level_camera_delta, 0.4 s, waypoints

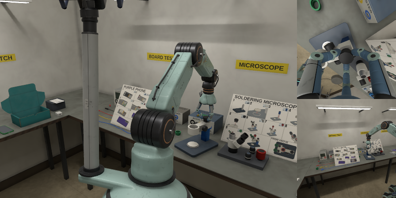R 333 522 1245, 0 100 0, 96 0 -29, 33, tips 0 -24 146, 20 11 146, -23 12 145. Base. Camera 686, 0 31 95, 100 1 0

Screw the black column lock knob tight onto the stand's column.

R501500499500607500485t499520491i478490489m524482485 B500500500
